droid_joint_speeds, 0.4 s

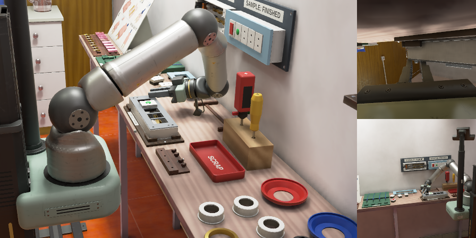R joints -8 58 32 92 39 82 41, 342 388 60, -85 48 -21, -49 -87 -4, 18. Torso joints 412. Base. Camera -50 -1048 619, 29 87 -40, 95 -31 3

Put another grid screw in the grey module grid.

[0.00, -0.01, 0.01, 0.00, 0.00, 0.00, 0.01, 0.79, 0.000, 0.000, 0.000, 0.000]
